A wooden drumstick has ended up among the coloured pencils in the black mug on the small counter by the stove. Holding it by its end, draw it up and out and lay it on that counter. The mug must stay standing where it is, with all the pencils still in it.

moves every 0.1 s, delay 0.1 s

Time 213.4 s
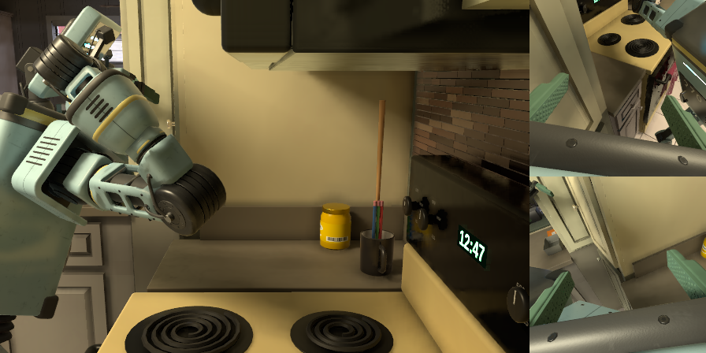C512 R431512507524531592597500474110e471551449 L396516617555537425416529453110e322558662

hold
R500498503
R501496508500499499500
R502492518501496498500
R503487528501494498497
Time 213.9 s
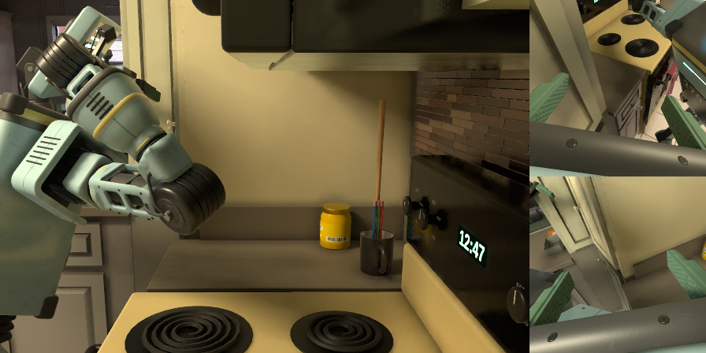C512 R432511509523531592597500476110e471551449 L396516617555537425417529453110e322558662

R505483537502493497500
R506480544503491496497
R508480548503489495500
R509481548504487495500
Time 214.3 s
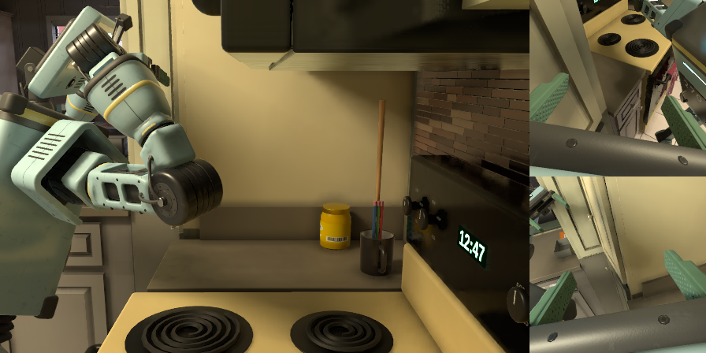C512 R434503526512528595599495489104e470547447 L396516617555537425417529453110e322558662

R510484546506487495500
R512485545507487495494
R513488542508486495500
R515491541510486495496
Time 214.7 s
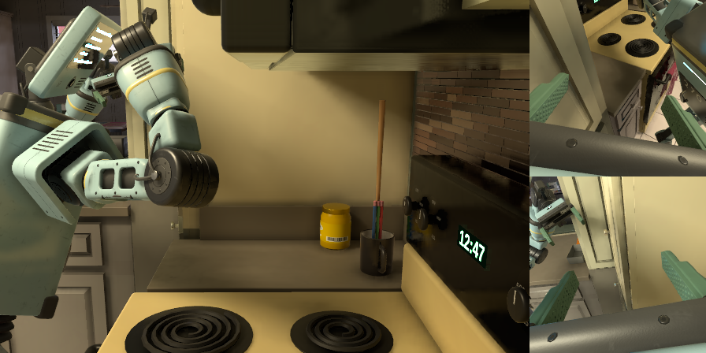C512 R438496547494520598599488508098e468542446 L396516617555537425416529453110e322558662

R517495537512486495500
R520498533513487496497
R524502527514489498500
R527505521514491500500
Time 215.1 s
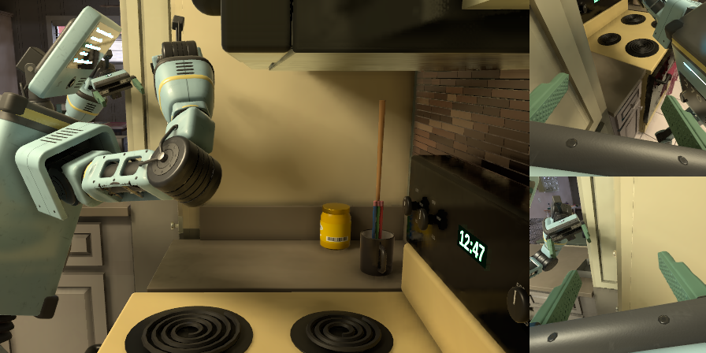C512 R446494562475504597594479526091e469539448 L396516617555537425417529453110e322558662

R531509514515495501495
R536512508516498502500
R540514503516501503496
R543515498515506504500
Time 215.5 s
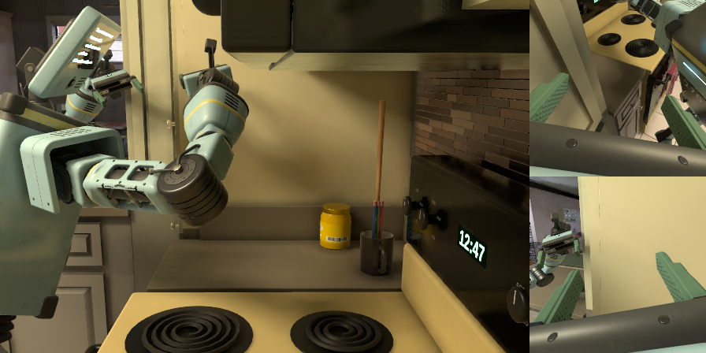C512 R461498568469481593593476527082e472548451 L396516617555537425417529453110e322558662

R543516495513509505496e499545503
R542515492511511505500e495541501
R542513489510514505496
R541512488508515505500
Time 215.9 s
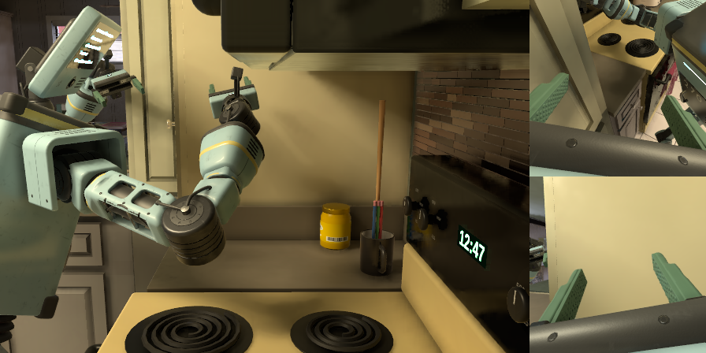C512 R480505564485461591598480508074e472566452 L396516617555537425417529453110e322558662

R539511488507516504495
R539511487506517504500
R537510487504517504497
R536509487504517503500
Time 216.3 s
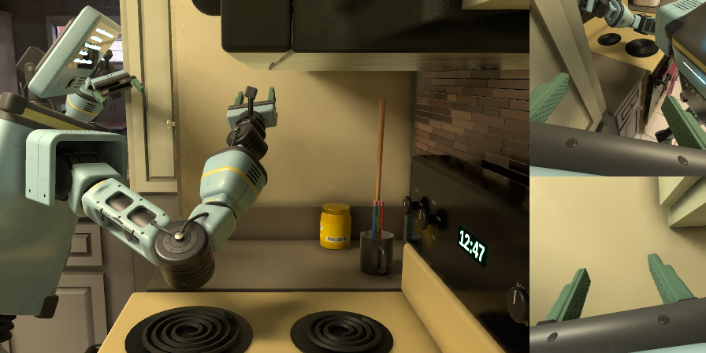C512 R498510559510452587597487481066e468577451 L396516617555537425416529453110e322558662

R535508486503517502496
R535508486503518503500
R534508486502518503497
R533507486502519502500
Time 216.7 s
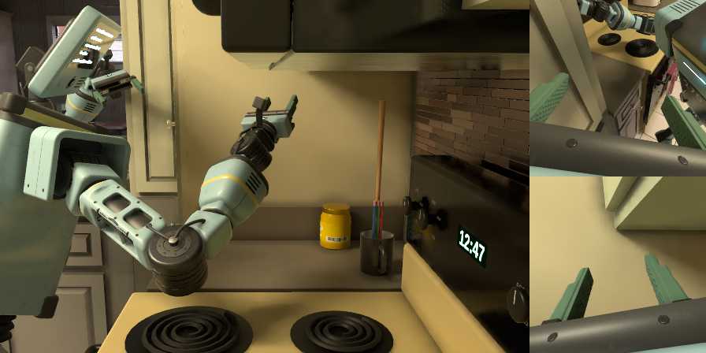C512 R513513552534449579589492456059e465579449 L396516617555537425416529453110e322558662

R532507486501519502497
R531507486501518503500
R531507485501518503497
R530507485500518503500
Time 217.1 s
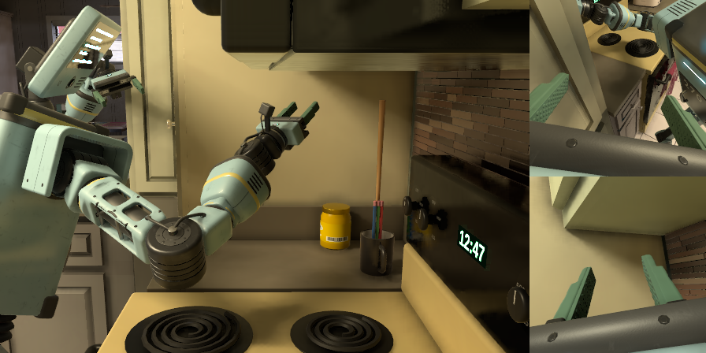C512 R528516546557449565574496432053e465574447 L396516617555537425417529453110e322558662

R529507484500518503500
R528506484500518503500
R528506483500518503497
R527506483500518502500
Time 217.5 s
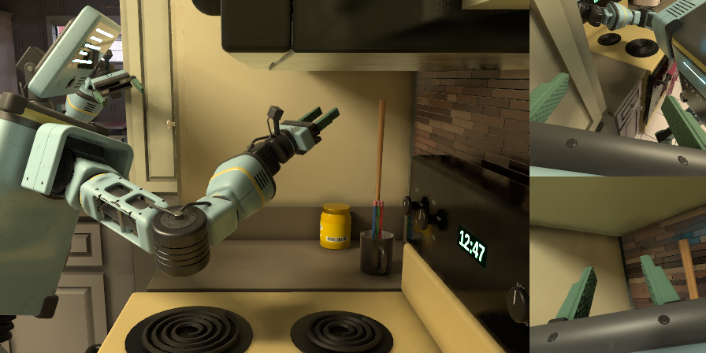C512 R541519539575452546552499415050e467569447 L396516617555537425416529453110e322558662

R527505482500518502500
R526505482500518503500
R522505483499516503500
R517504486499513502500
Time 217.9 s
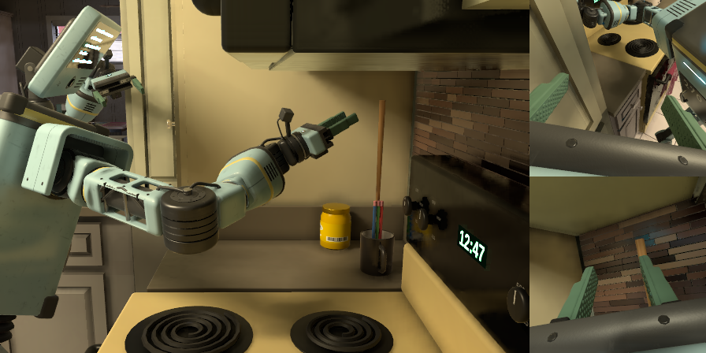C512 R552522531586455525528500404050e471560449 L396516617555537425416529453110e322558662

R513504489500510502500
R508502493500507501500
R504501496500504501500
R502501498
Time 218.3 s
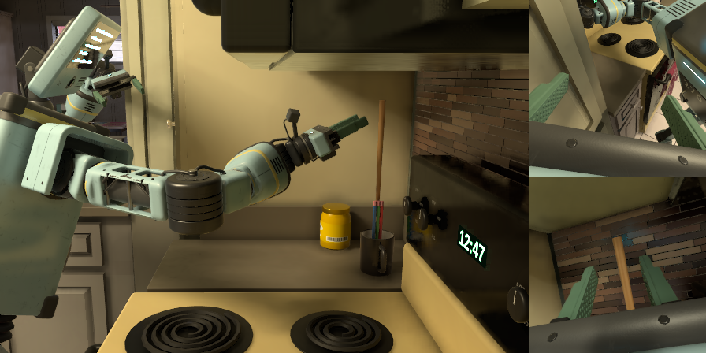C512 R557523527589457513514500401050e473553451 L396516617555537425416529453110e322558662

hold
hold
hold
R503499501500500500495
R508499502500500500490
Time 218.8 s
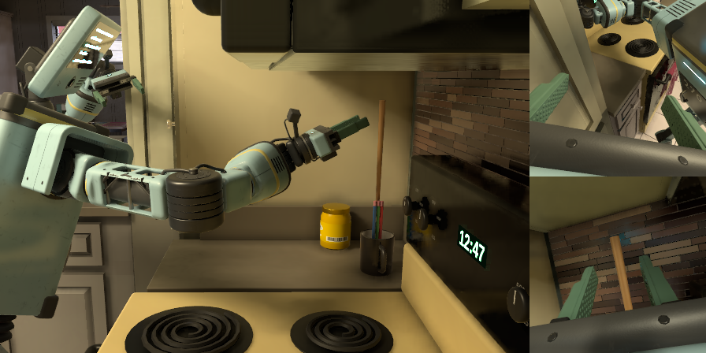C512 R558524527590458512514500401049e473552452 L396516617555537425416529453110e322558662

R515500503501500500500
R520500504501500500495
R520499504501500500500
R517500503501500500495
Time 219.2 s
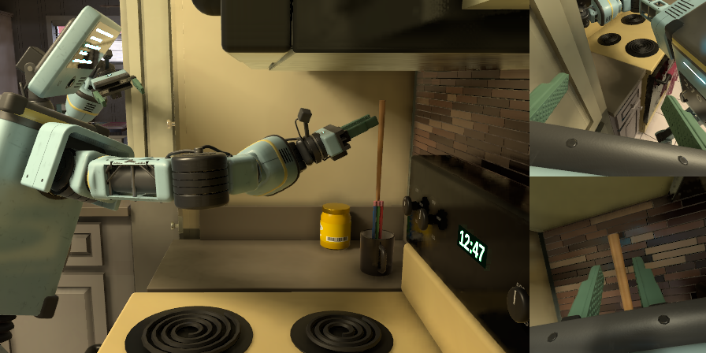C512 R565523528590458512514502401035e475544455 L396516617555537425416529453110e322558662

R512500502
R507500501
R504500500
R501500500
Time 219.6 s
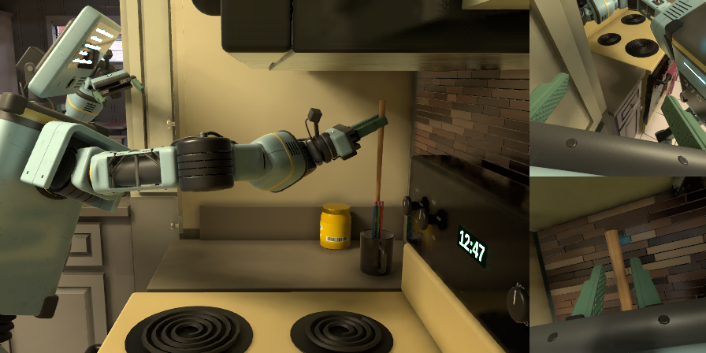C512 R570524529590457511514502401030e476538459 L396516617555537425416529453110e322558662

hold
R500500500501500500470
R500500500
hold
hold
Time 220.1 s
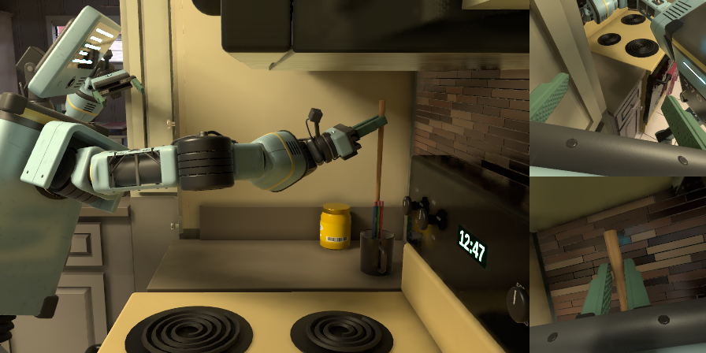C512 R570523529590457511514503401014e477538460 L396516617555537425416529453110e322558662

hold
hold
R500497500
R499491500
R497482501499500499500
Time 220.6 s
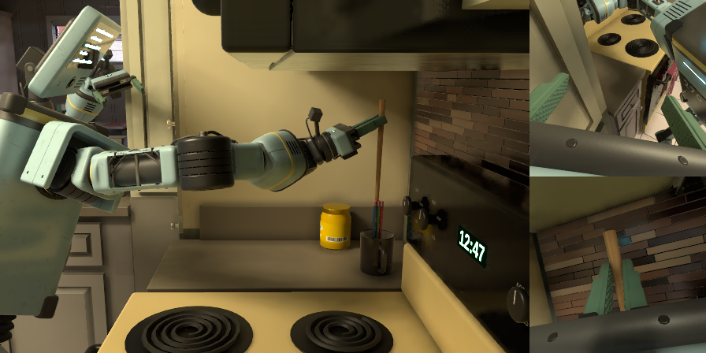C512 R570523529590458511514503401013e477538460 L396516617555537425416529453110e322558662

R493476502499500498500
R483473506498500495500
R474474511497500491500
R467479513496500489500
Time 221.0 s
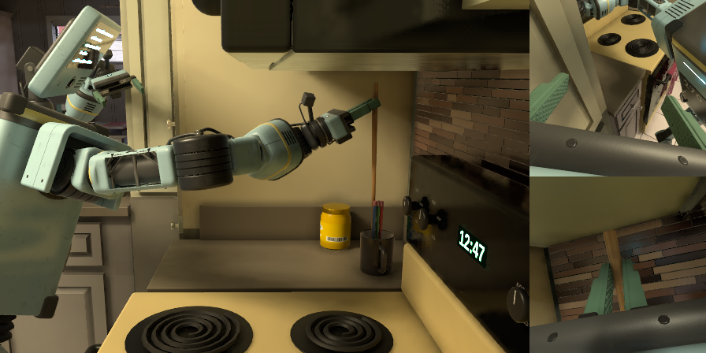C512 R564512531587453512514500401013e476537459 L396516617555537425416529453110e322558662

R463485514496500488500
R462490514496500488500
R462493515496500488500
R461495515496500488500
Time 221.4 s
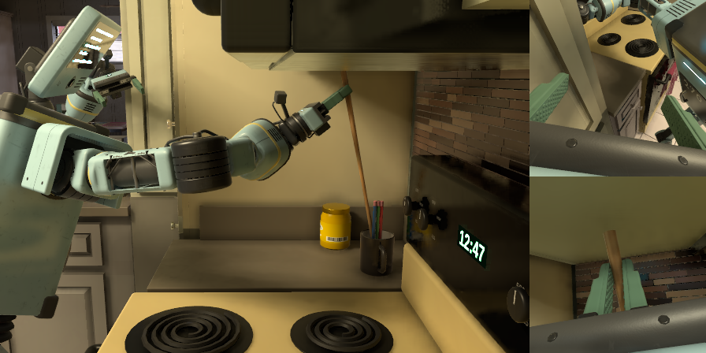C512 R548506537578439516513491401013e475537457 L396516617555537425416529453110e322558662

R460496516496500488500
R459497516496500489500
R461498515496500491500
R466498512497500493500
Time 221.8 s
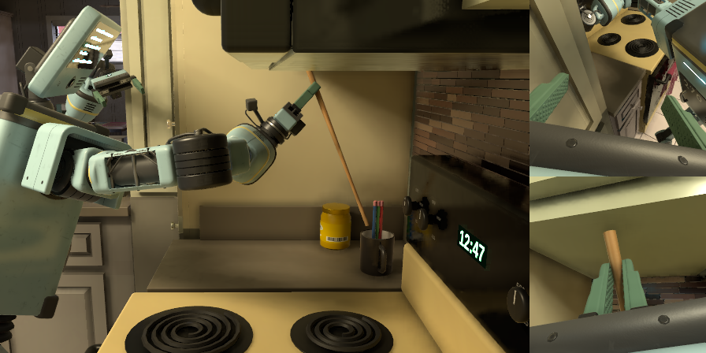C512 R530505544567429520510482402013e475536458 L396516617555537425416529453110e322558662

R473499510499500495500
R481499507500500497500
R489499504500500498500
R495499501
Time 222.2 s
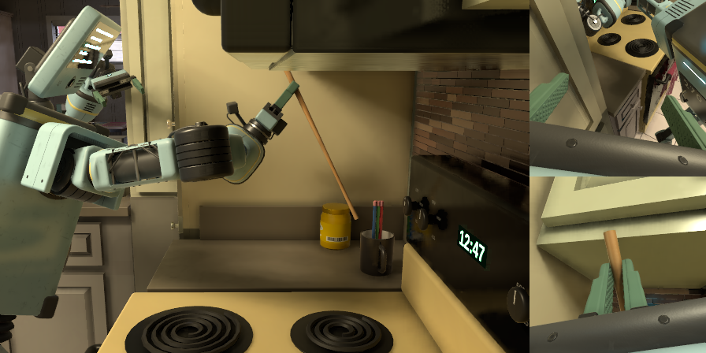C512 R520504548563425521509480402013e476533460 L396516617555537425416529453110e322558662

hold
hold
hold
R501500501499500502500
R501500500498500504500
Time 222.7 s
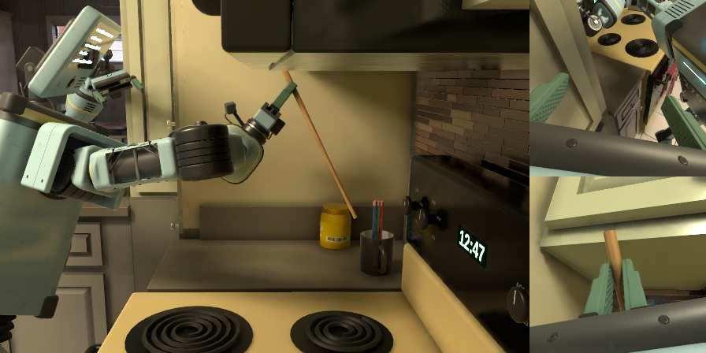C512 R519504548562425521509480402013e476533461 L396516617555537425416529453110e322558662

R500499500498500508500
R500500500498501512500
R500501500497501515500
R501503500497501518500
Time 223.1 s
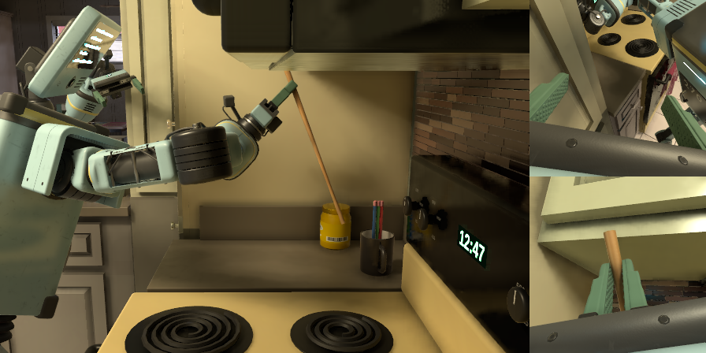C512 R519504548571434523511478403013e475534459 L396516617555537425416529453110e322558662

R501505500498501519500
R501508500498501518500e498494499
R502511499498502518500e499495501
R503514499498502519500e498491500
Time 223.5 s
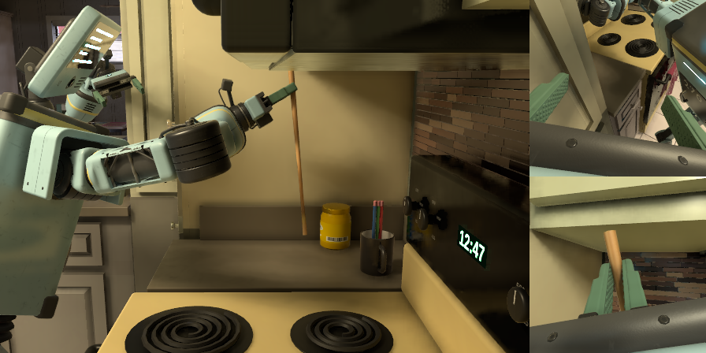C512 R519507548587457524516478404013e474532458 L396516617555537425416529453110e322558662

R504517498498502519500e497489501
R505519497498503519500e499493501
R507523497499503519500e500495502
R508527496499503519500
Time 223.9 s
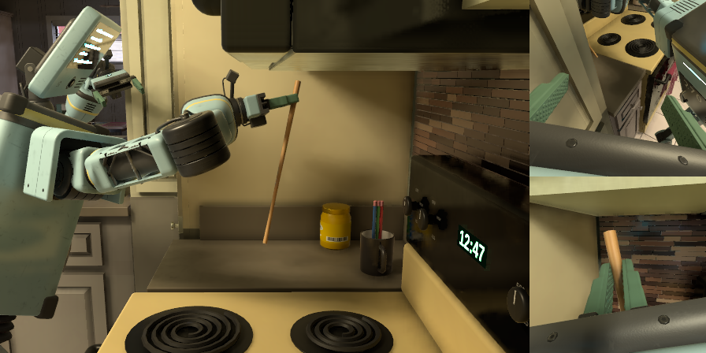C512 R521514547596484522519480404013e473528458 L396516617555537425416529453110e322558662

R509531496499503518500
R509534495500503518500
R509538495500503519500
R509541495500503519500
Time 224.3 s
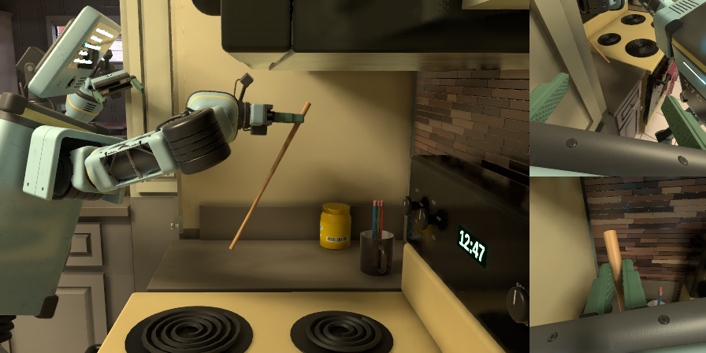C512 R524528546598512518519484403013e473528459 L396516617555537425416529453110e322558662

R509543495500504518500
R509545495500504518500
R509546496500503517500
R509548495500504517500e504508503
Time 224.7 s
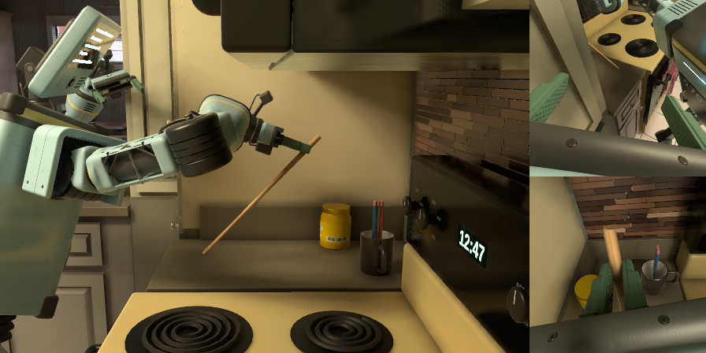C512 R528547543591539512518490402013e474529459 L396516617555537425416529453110e322558662

R508549495500504517500e504507504
R507550496500504516500e504506504
R506551496501504516500
R505551497501504516500
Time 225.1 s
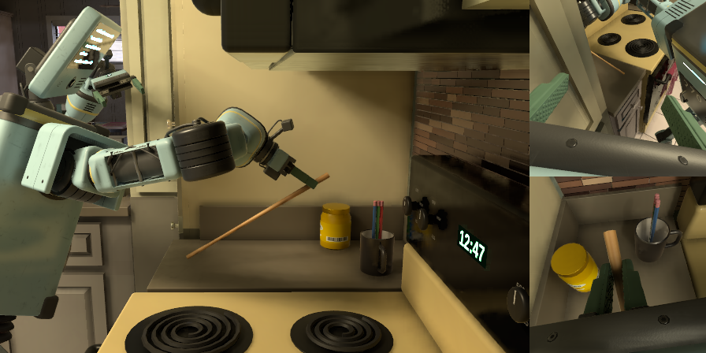C512 R532569541579561507513494401013e476532461 L396516617555537425417529453110e322558662

R505550497500503516500
R504549497500503515500
R503545498501504513500
R502541499501503512500
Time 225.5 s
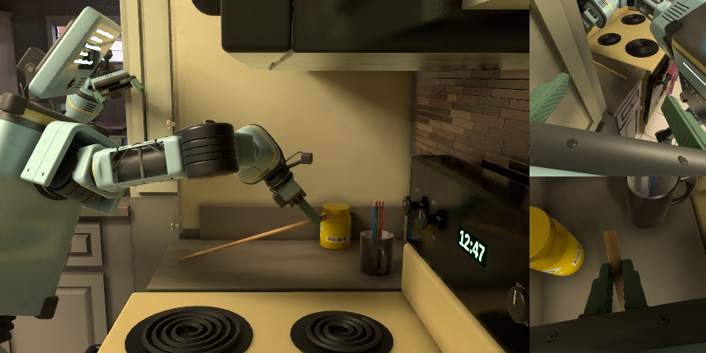C512 R534591540563578503508497400013e478533465 L396516617555537425417529453110e322558662

R501535499500503511500
R500529499500502509500
R500523499501502507500
R500518499501501505500
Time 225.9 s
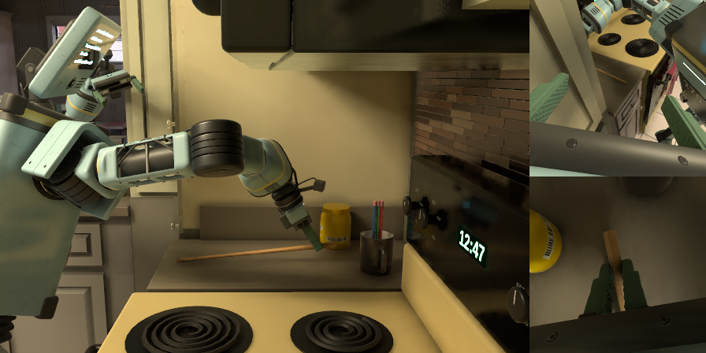C512 R535607540549587501504499400013e481533471 L396516617555537425417529453110e322558662

R500512500500501503500
R500507500
Re501504500
hold
